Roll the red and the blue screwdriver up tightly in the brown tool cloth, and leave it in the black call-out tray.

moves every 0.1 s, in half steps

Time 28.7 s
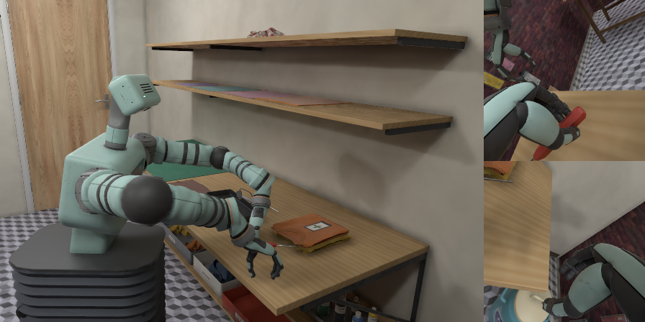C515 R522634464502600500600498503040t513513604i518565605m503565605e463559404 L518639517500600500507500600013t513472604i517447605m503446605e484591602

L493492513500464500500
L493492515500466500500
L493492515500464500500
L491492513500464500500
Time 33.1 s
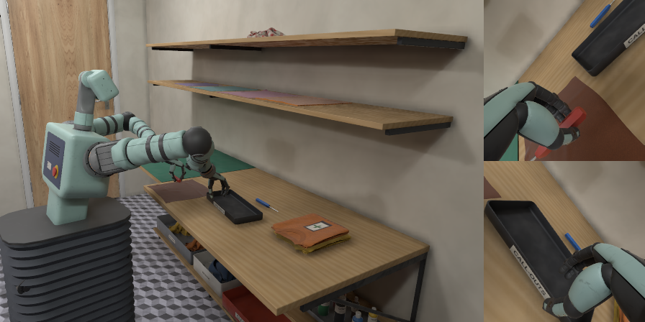C515 R482633607502600501578498563040t513513604i518565605m503565605e472559523 L432633654501600500415501447013t513473604i518447605m504446605e364574697

hold
hold
hold
hold
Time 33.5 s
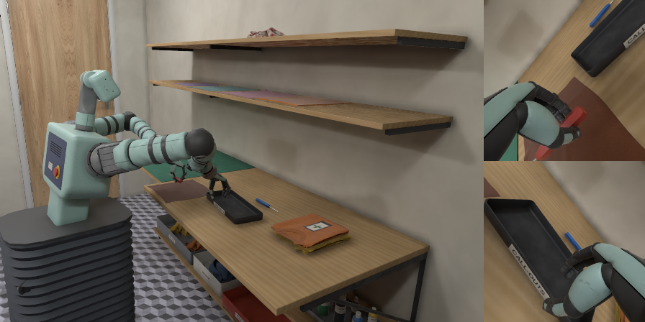C515 R483634606502600502578498563040t513513604i518565605m503565605e472559523 L433634653500600500415500447013t514473604i518447605m504446605e364574697

hold
hold
hold
L498512499502500501500
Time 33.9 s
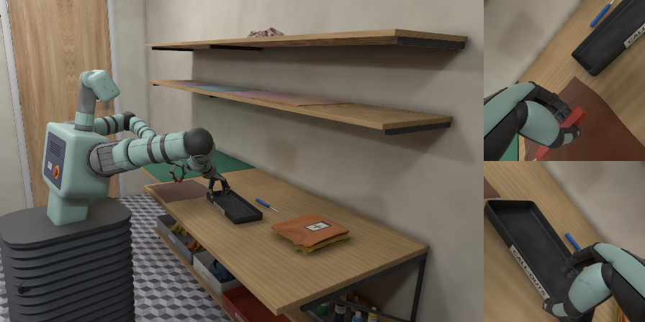C515 R483634606502600501578498563040t513513604i518565605m503565605e472559523 L433634654500600500415500447013t514473604i518447605m504446605e364574697

L496528499503500502500
L494544501503500502500
L494556501505500503500
L494552501
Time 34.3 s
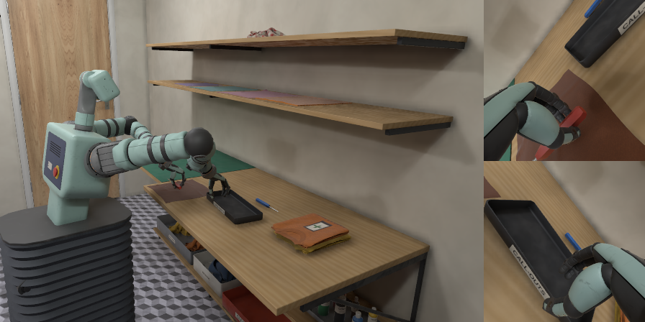C515 R483634606502600501578498563040t513513604i518565605m503565605e472559523 L432644654498600503415500447013t514473604i518447605m504446605e366580696

L497540501502498501500
L496532499502498501500
L496522499
L497512501
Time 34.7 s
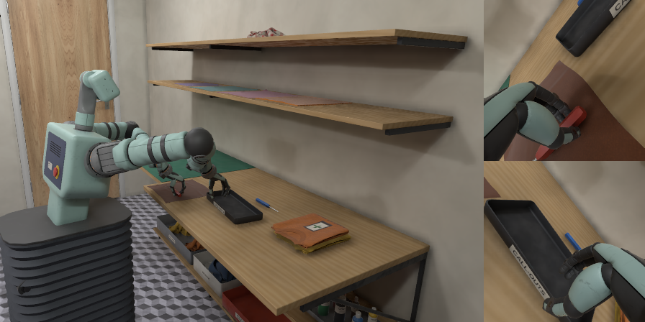C515 R483634606502600501578498563040t513513604i518565605m503565605e472559523 L432651654497600504415500447013t514473604i518447605m504446605e367586695

hold
hold
hold
Rt500498500i500502500m500502500 L498496499t500492498i499506498m500503499
Lt500499500i500501500m500501500
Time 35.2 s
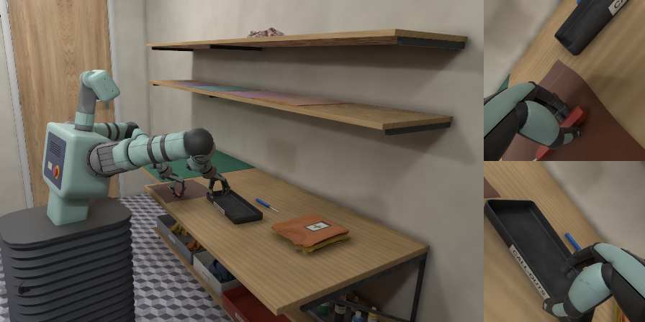C515 R483634606502600501578498563040t513513604i518566605m503566605e472559523 L432652654497600504415500447014t514473604i518447605m504446605e367586695

Lt500501500i500499500m500499500
Lt500501500i500498500m500498500
Lt500501500i500498500m500497500
Lt500502500i500497500m500497500
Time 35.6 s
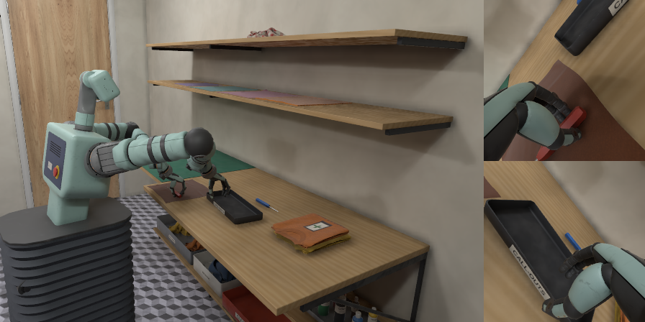C515 R483634606502600501578498563043t512512604i518567605m503567605e472559523 L432652654497600504415500447018t513475605i518445605m504444606e367586695

Lt500506500i500494500m500495500
Lt500506500i500496500
Li500497500
hold
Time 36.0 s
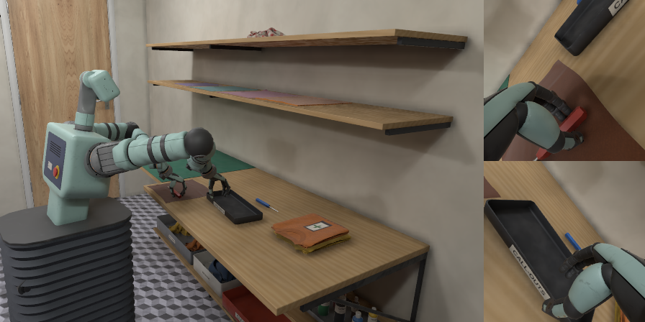C515 R483634606502600501578498563043t512512604i518567605m503567605e472559523 L432652654497600504415500447029t513481605i518440605m504439606e367586695

Lt499501500
hold
L497488501
L497474501
L497456501
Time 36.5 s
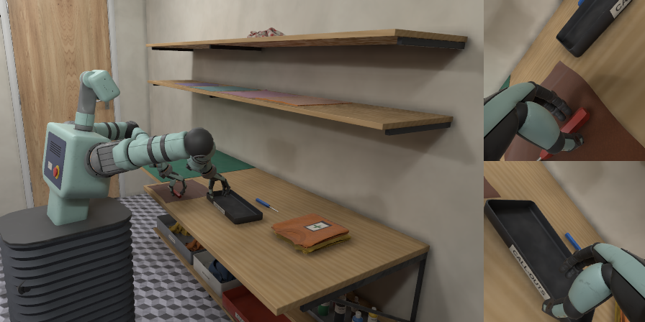C515 R483634606502600501578498563043t512512604i518567605m503567605e472559523 L432650654497600505415500447029t512481605i518439605m504439606e367584695

L496440502
L484444521
L465464549498498499500
L451480571498496499500
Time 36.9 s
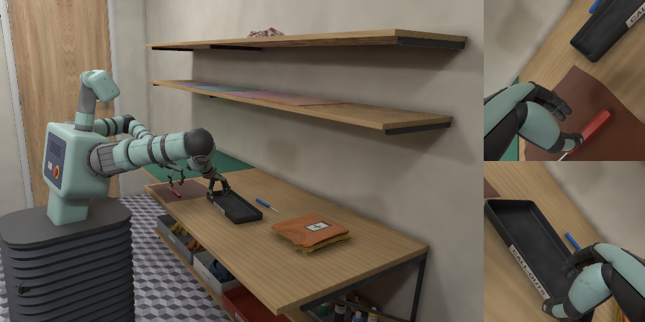C515 R483634606502600502578498563043t512512604i518567605m503567605e472559523 L429639659498600504416500446029t512481605i518439605m504439606e360577699

L443488582498494499500
R506496509 L442490584e405484531
R523496520500502500500 L443490582500496500500
R545498534500504500500 L443492582500494500500
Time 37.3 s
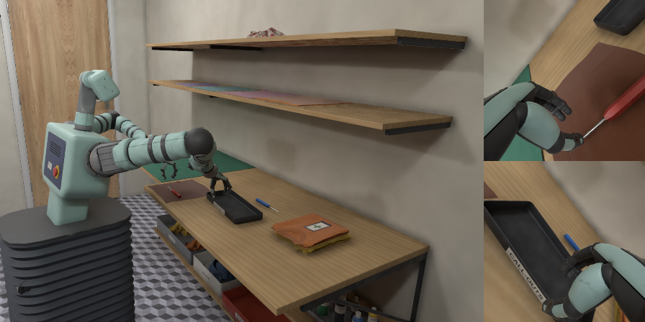C515 R485634609502600501578498562043t512512604i518567605m503567605e472559525 L416638678498600503418500443029t512481605i518439605m504439606e339574706

R565500550500504500500 L444492585498494499500
R577498561500506500500 L444492585498494499500
R581496563500506500500 L444490585498494499500
R579496562500506500500e507510577 L442488584
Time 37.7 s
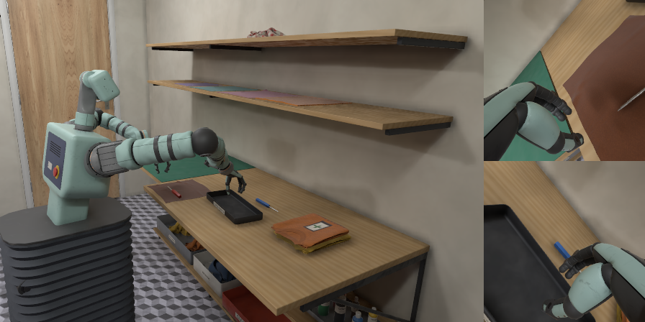C515 R501634621500600500581499559043t512512604i518567605m503567605e475562537 L404636697499600501420500440029t512481605i518439605m504439606e318571707

R577498561500506500500 L443490582500494500500
R579504562501506498500 L443490582500494500500
R579512562501506498500 L445490583498494499500
R570514554501506498500 L451490573
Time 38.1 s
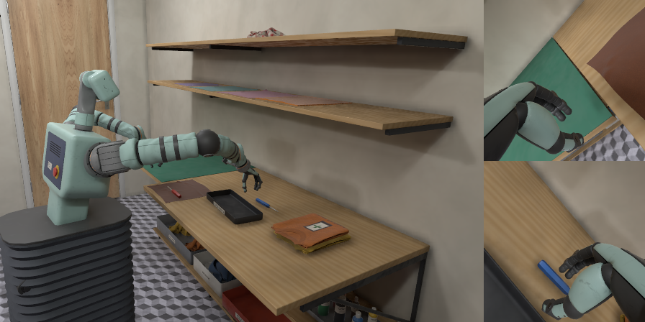C515 R519636635499600500583501556043t512512604i518567605m503567605e475568555 L392635716500600500423500437029t512481605i518439605m504439606e303567703

R555512541501504498500 L461492556500496500500
R532506524 L476494532
R512500508 L491496511
R501498498
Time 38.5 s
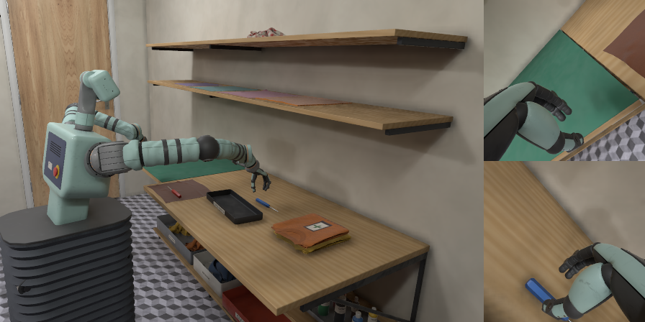C515 R527638641499600500584501554043t512512604i518567605m503567605e474574565 L386634724500600500424500435029t512481605i518439605m504439606e298565701

hold
L499496497
hold
R498498499t500503500i500497500m500498500
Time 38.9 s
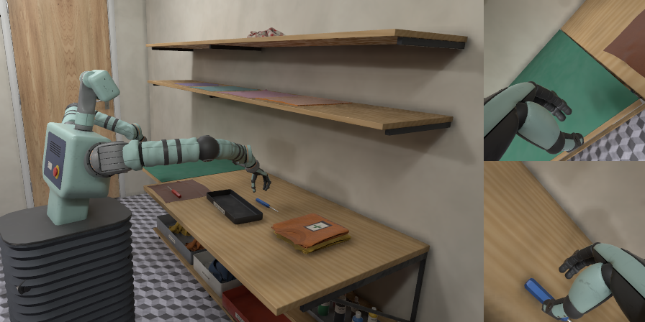C515 R527638641500600500584500554043t512512604i518567605m503567605e474574564 L386634724500600500424500435029t512481605i518439605m504439606e298565701

R501510498t500505500i500495500m500495500
R503524499t500505500
R502536501t500501500i500499500m500499500
R502544501t501507499i500496500m500499500
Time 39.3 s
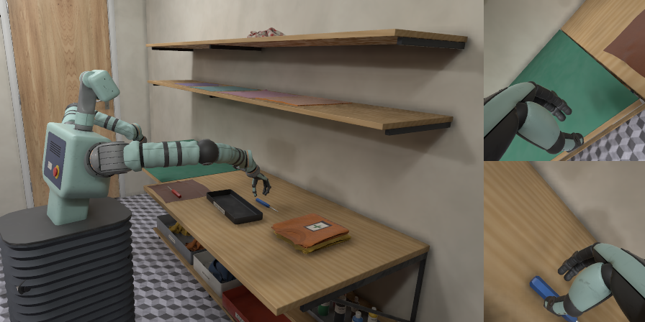C515 R528645642500600500584500554035t513516604i518563605m503563605e473578566 L386634724500600500424500435029t512481605i518439605m504439606e298565701

R503538499t500501500i500499500m500498500
R499530497t500505500i500496500m500498500
R498524496t501511498i500492498m500495499
R498522496t500499500i500501500m500500501
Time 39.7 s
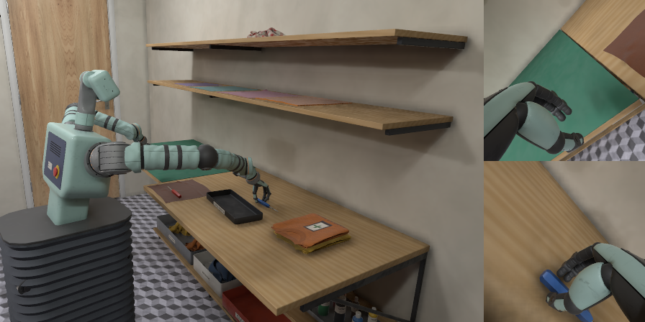C515 R528652642500600500584500554022t513523603i518557604m504560604e473583568 L386634724500600500424500435029t512481605i518439605m504439606e298565701

R497512498
R497502498t499493501i500505501m500502501
Rt499494501i500504501
hold
Rt500500501i500499501m500498501
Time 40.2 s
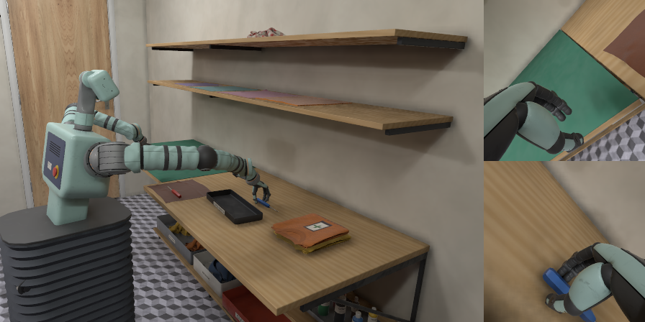C515 R528653642500600500584500554029t513519604i518560605m503560605e472584569 L386634724500600500424500435029t512481605i518439605m504439606e298565701

R498500496t500507500i500493500m500492500
R498498496t500503500i500496500m500497500
R498498496t501509499i500494499m500497499
R498496496t501515496i500490497m500496498
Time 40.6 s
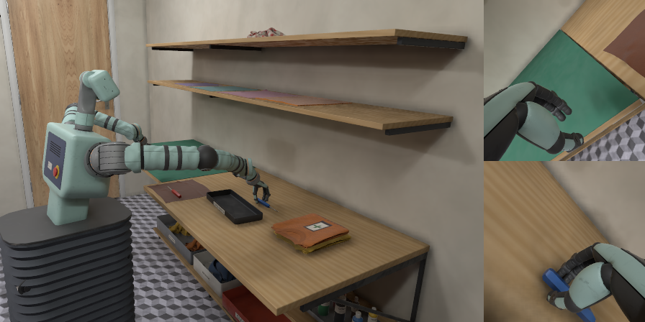C515 R528653642500600500584500554018t513525604i518555605m503556605e472584569 L386634724500600500424500435029t512481605i518439605m504439606e298565701

R498494496t502518494i500488496m500494498
hold
Ri499489497m500494498
hold
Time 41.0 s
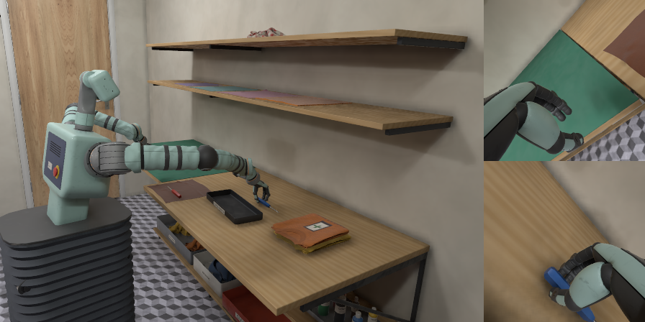C515 R528652642500600500584500554013t513528603i518554605m503554604e472584569 L386634724500600500424500435029t512481605i518439605m504439606e298565701

hold
hold
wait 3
R496496495
hold
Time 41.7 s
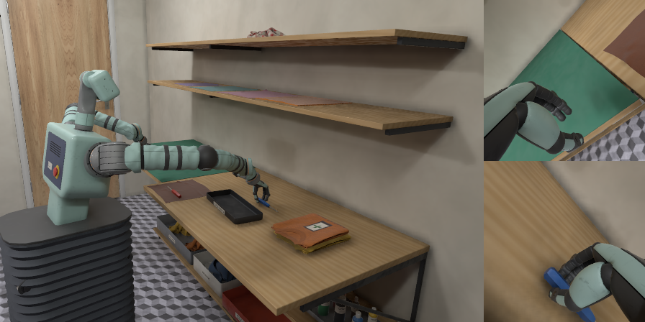C515 R528652642500600500584500554013t513528603i517553605m503554604e473583568 L386634724500600500424500435029t512481605i518439605m504439606e298565701

hold
hold
hold
Re499518502
Re499532494
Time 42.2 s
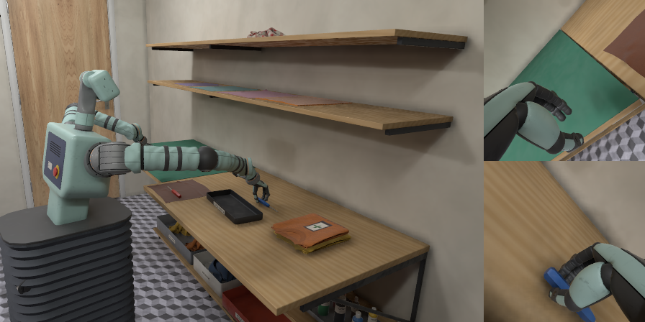C515 R528652642500600500584500554013t513528603i517553605m503554604e473584568 L386634724500600500424500435029t512481605i518439605m504439606e298565701

Re499538494
Re497538498
R499492497e497528498
R498474496e501506498 L498496499500502500500
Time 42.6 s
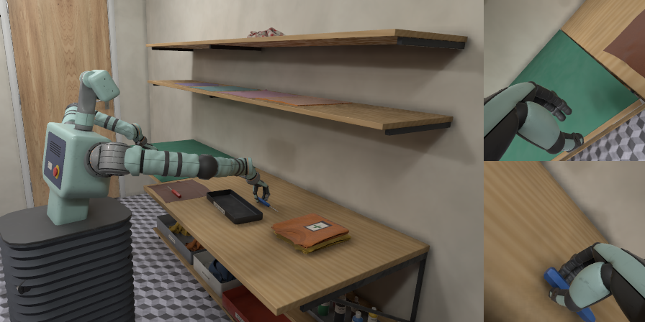C515 R528651642500600500584500554013t513528603i517553605m503554604e473591565 L386634724500600500424500436029t512481605i518439605m504439606e298565701

R494454498
R479436506 L497496498500504500500
R461436512
R436444525 L498498499500504500500
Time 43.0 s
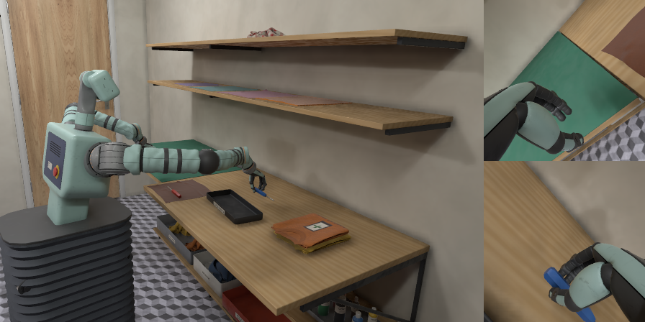C515 R522639644500600500584500554013t513528603i517553605m503554604e474585563 L386634724499600500422500438029t512481605i518439605m504439606e298565701

R419458532500502500500 L498498499
R410472539t500514495 L498496499501502498500
R407482539 L498496499501504498500
R405490538e490488534 L498496499500504500500
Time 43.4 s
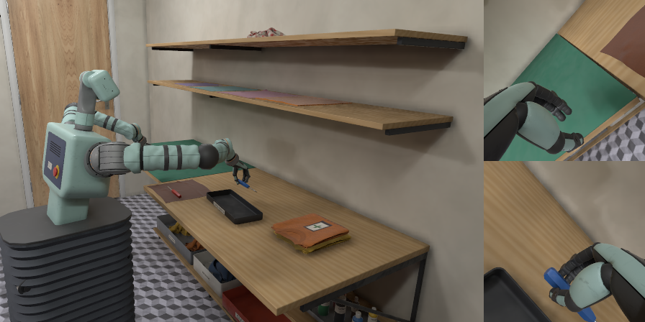C515 R503634653501600500585499553013t512528603i517553605m503554604e474581565 L386634725500600500420500440029t512481605i518439605m504439606e297565701

R405496538e487490542 L498496499500504500500
R405498538
R407496539499502502500 L497498498500502500500
R407496539 L497496498500504500500
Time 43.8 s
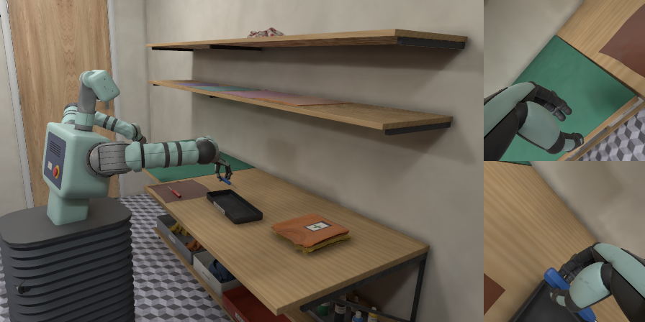C515 R482634662500600500585500552013t512528603i517553605m503554604e470579574 L385634725500600500419500442029t512481605i518439605m504439606e297565700

R405496538 L498496499500504500500
R405498538
R405496538 L499496497500504500500
R405496538
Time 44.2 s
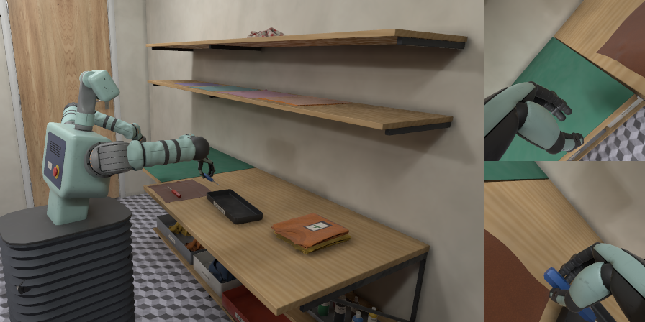C515 R461634671500600500585500552013t512528603i517553605m503554604e464579586 L385634725500600500417500444029t512481605i518439605m504439606e297565700

R405496538e452494562 L498496496500502500500
R406498536500502500500 L498496496500504500500
R405498538 L498496499
R407500539 L498496499500504500500
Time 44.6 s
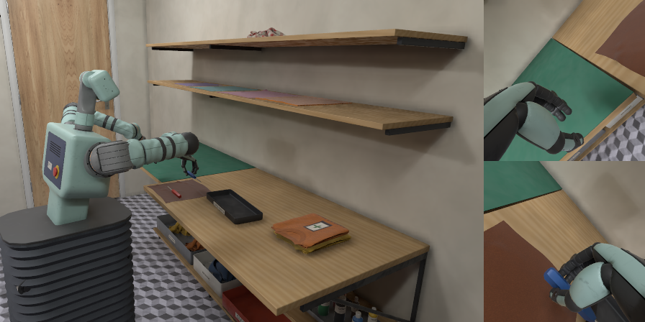C515 R440634681500600499586500551013t512528603i517553605m503554604e452578599 L385634725500600500416500446029t512481605i518439605m504439606e296565700

R408506538
R409516536502500501500 L499496497501504498500
R417520531t502513496
R436516525 L499496497500504500500
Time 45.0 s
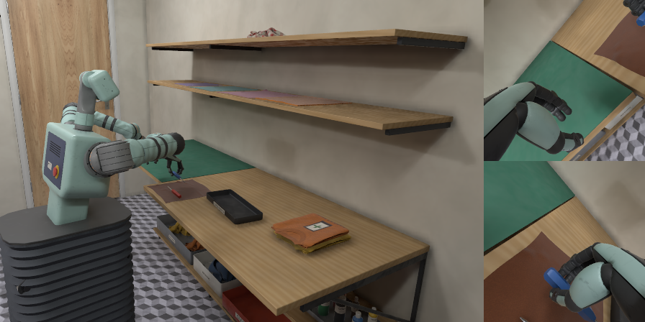C515 R421638689500600499586500551014t513527603i517553605m503554604e437581610 L385634725500600500415500448029t512481605i518439605m504439606e296565700

R458510516 L499496497
R481504504t502515495i500489496m501494498
hold
hold
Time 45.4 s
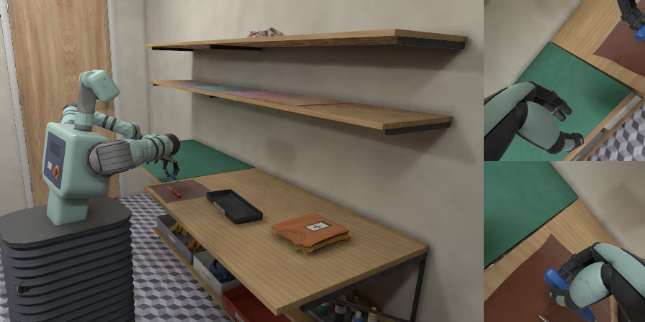C515 R417640691500600500586500551013t513527603i518552605m504553604e431583612 L385634725500600500414500449029t512481605i518439605m504439606e296565700

hold
R499496497500502500500
hold
L501498496
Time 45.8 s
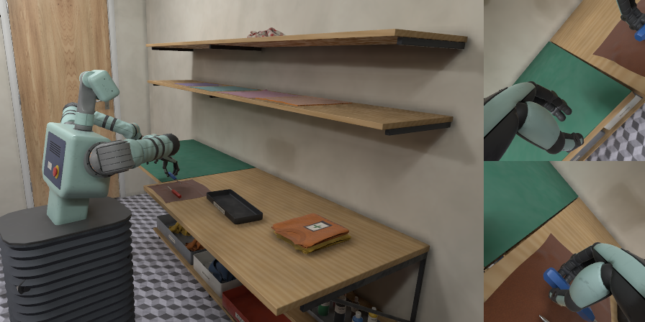C515 R417640691500600500586500551013t513527603i518552605m504553604e431583612 L385634725500600500414500449029t512481605i518439605m504439606e296565700

hold
L501496496
hold
hold
R496512495498498496500
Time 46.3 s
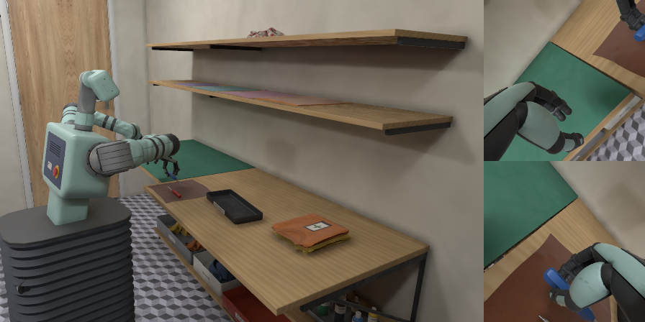C515 R417640691500600500586500551013t513527603i518552605m504553604e431583612 L385634725500600500414500449029t512481605i518439605m504439606e296565700

R493528493496496495500
R491538492495494497500
R491540492495494497500
R494534494
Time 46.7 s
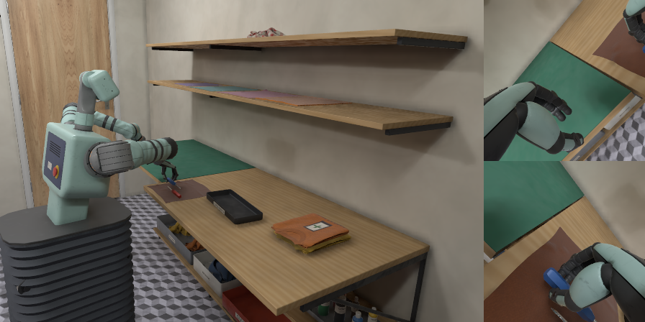C515 R415648690503600496584500554013t513527603i518552605m504553604e428587613 L385634725500600500414500449029t512481605i518439605m504439606e296565700

R499524494
R499512494
hold
hold
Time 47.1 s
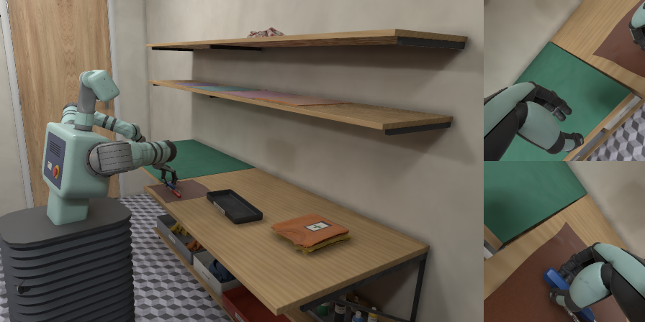C515 R415652689503600496584500554013t513527603i518552605m504553604e428590613 L385634725500600500414500449029t512481605i518439605m504439606e296565700

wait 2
R501496498
R502496497
R502496497
hold
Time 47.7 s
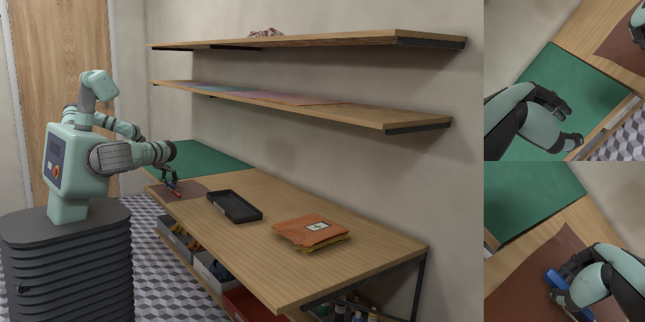C515 R416652689503600496584500554013t513527603i518552605m504553604e428590613 L385634725500600500414500449029t512481605i518439605m504439606e296565700

hold
Rt502512497i499492498m500496499
Rt501504499i500497499m500498499
Rt500499500i500501500m500501500
Ri500501500
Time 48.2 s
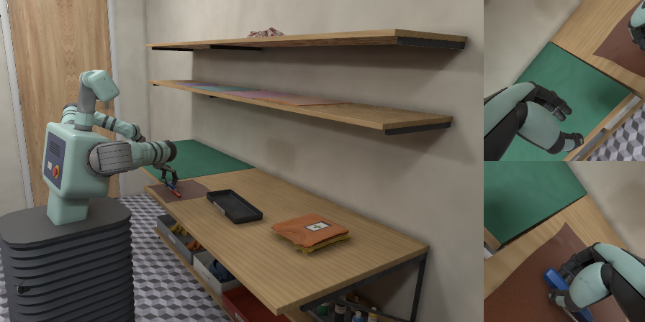C515 R416652689503600496584500554016t513525604i518554605m504554605e428590613 L385634725500600500414500449029t512481605i518439605m504439606e296565700

Rt500499500i500502500m500502500
Rt500498500i500502500m500503500
Rt500495500i500505500m500505500
Rt500494500i500505500
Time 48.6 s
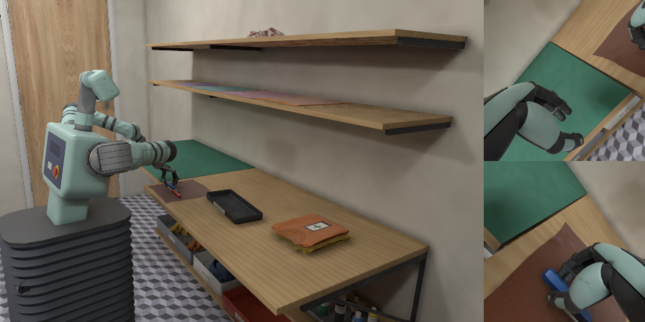C515 R416652689503600496584500554023t513522604i518557605m504558605e428590613 L385634725500600500414500449029t512481605i518439605m504439606e296565700

hold
hold
R499494497
R499482497m499501500
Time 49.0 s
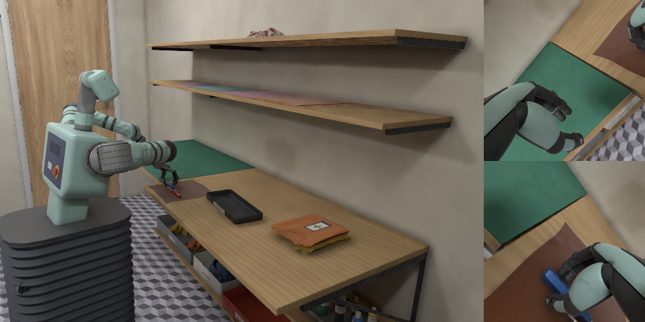C515 R416651690503600496584500554029t513519604i518560605m504560605e428590613 L385634725500600500414500449029t512481605i518439605m504439606e296565700

R501468496
R499452494e503470502
R499442490 L500498493
R506456466 L507502476
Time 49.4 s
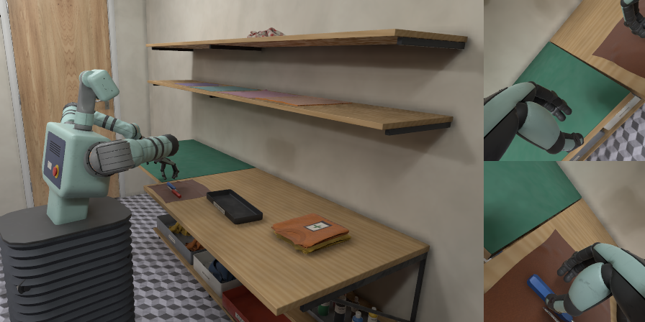C515 R416642688503600496584499554029t513519604i518560605m503561605e430583613 L385634724500600500414500449029t512481605i518439605m504439606e296565700

R511480440 L516506453
R516496422501500503500 L529512428502498501500
R516504410502500504500 L535518408e538514515
R517506406 L535518401500498500500
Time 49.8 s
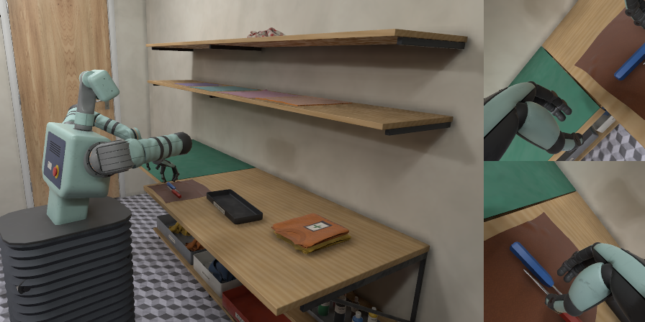C515 R419641671502600498584499555029t513519604i518560605m503561605e445579605 L391638708500600500415500448029t512481605i518439605m504439606e301567702

R517508406502502501500 L535518401
R514508406 L535520401500498500500
R515508409501502503500 L535520403
R514506425 L529514421498498499500
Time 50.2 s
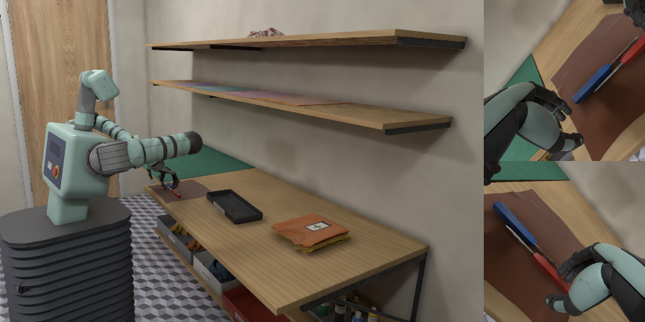C515 R422643652501600500584499554029t513519604i518560605m503561605e456576595 L399643687500600500415500447029t512481605i518439605m504439606e314574707

R509504446 L521508442
R503502471 L511504469
R499498490500500500500 L502500489500500500500
hold
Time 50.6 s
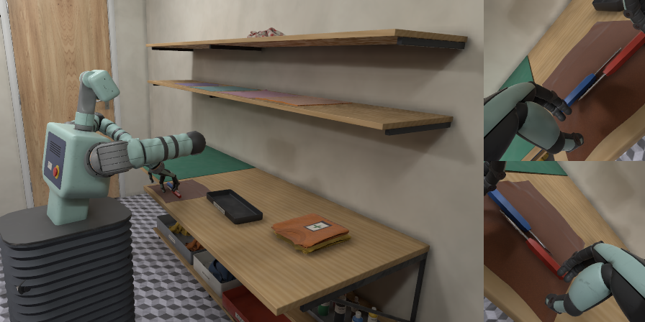C515 R423644647500600500584499554029t513519604i518560605m503561605e459575592 L401644681500600500416500446029t512481605i518439605m504439606e321577707

L498496499
hold
hold
R498510499 L498508499e504500501
R496522502 L497520501
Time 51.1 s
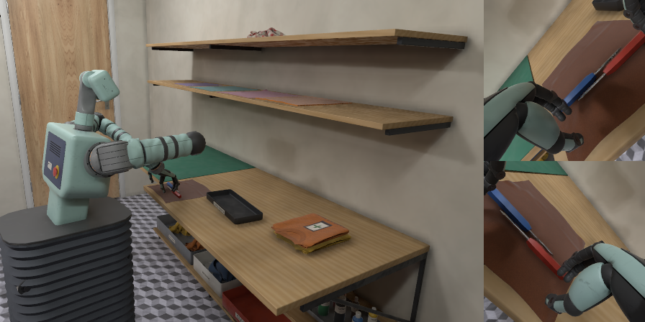C515 R423645647500600500584500554029t513519604i518560605m503561605e459576592 L401645682500600500416500446029t512481605i518439605m504439606e321577707

R497528501 L497526501
R498528499 L500526500
R498526499 L499526497
R499522497 L499522497
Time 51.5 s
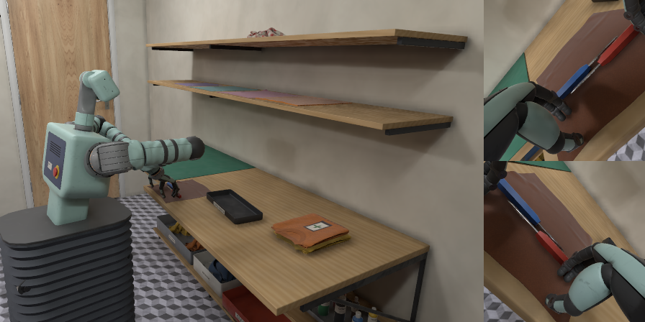C515 R423652648500600500584500554029t513519604i518560605m503561605e458581593 L401652682500600500416500446029t512481605i518439605m504439606e322581708

R499510497 L499512497
Rt500500501
Rt500502500i500499500 Lt501501500
Rt500505500i500496500m500498500
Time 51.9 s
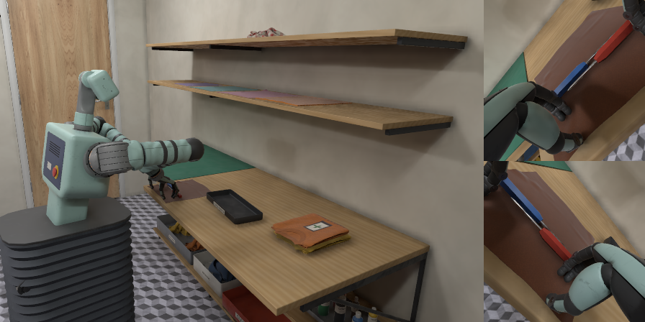C515 R422653647500600500584500554029t513519604i518560605m503561605e458582593 L401653682500600500416500446029t512481604i518439605m504439605e322582707

Rt501508499i500495500m500497500 Lt501497500i500503500m500503500
R504502498t501512498i500493499m501496500 L502500501t501496500i500505500m500505500
R507500500t501512497i500493498m501496499 L503500502i500505500
R506500502t500509497i500493498m500495499 L504500501t500496500i500505500m500505500
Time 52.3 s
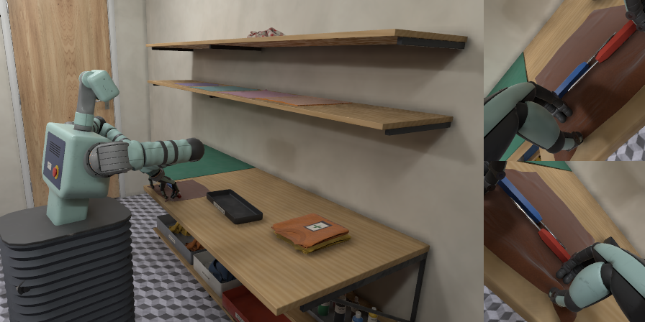C515 R423653648500600500584500554014t514529603i518554604m504556604e458582593 L401653683500600500416500447023t513479604i518443605m504443605e322582708

R504500501i500495499 L504500501t500496500i500505500m500505500
R503498499t500503499m500498500 L504500501t500496500i500505500m500505500
R504498501t500502500i500497500m500499500 L504500501t500496500i500505500m500505500
R504498501t500502500m500498500 L504500501t500496500i500505500m500505500
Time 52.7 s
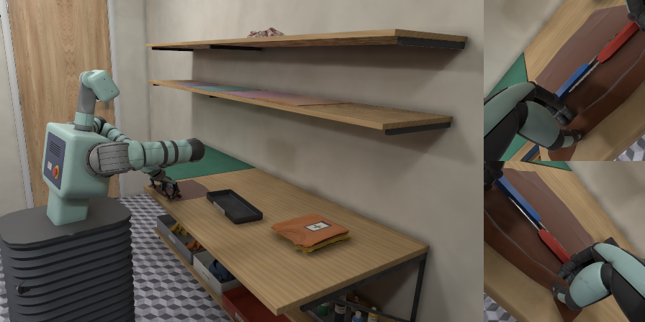C515 R424653648500600500584500554004t514534601i518549603m504552603e459583592 L402653683500600500416500446015t513476604i518449605m504449605e323582708

R504498501t500502500i500498500 L504500501t500495500i500506500m500505500
R504498501t500503500i499498500m500498501 L504500501t500495500i500506500m500505500
R504498501 L504500501t500495500i500506500m500505500
R504498501t500503499i500498499m500498500 L504500501t500495500i500506499m500505500
